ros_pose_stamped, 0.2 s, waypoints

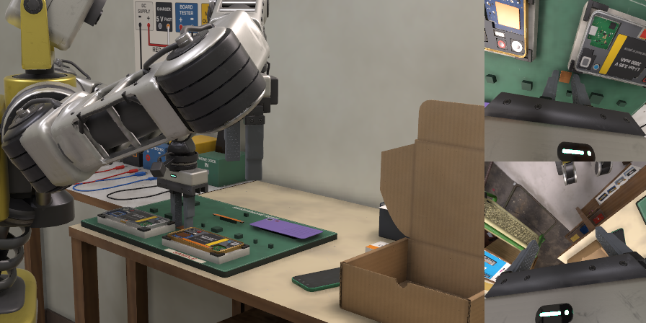R 300 -190 288, 0 0 -100, 0 100 0, 110. L 316 414 24, 0 0 -100, -53 85 0, 26. Base. Camera 50 -1222 521, 23 95 -21, 97 -23 0
right_pose: {position: {x: 0.3003, y: -0.1900, z: 0.2880}, orientation: {x: 0.000, y: -1.000, z: 0.000, w: 0.000}}
right_gripper: {position: 0.1100}
left_pose: {position: {x: 0.3159, y: 0.4144, z: 0.0240}, orientation: {x: 0.277, y: -0.961, z: 0.000, w: 0.001}}
left_gripper: {position: 0.0255}
base: {forward: 0.0000, left: 0.0000, turn_left: 0.000}

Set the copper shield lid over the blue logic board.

right_pose: {position: {x: 0.2997, y: -0.1910, z: 0.2884}, orientation: {x: 0.000, y: -1.000, z: 0.000, w: 0.000}}
left_pose: {position: {x: 0.3158, y: 0.4144, z: 0.0230}, orientation: {x: 0.277, y: -0.961, z: 0.001, w: 0.001}}
left_gripper: {position: 0.0157}
base: {forward: -0.0001, left: 0.0000, turn_left: 0.000}
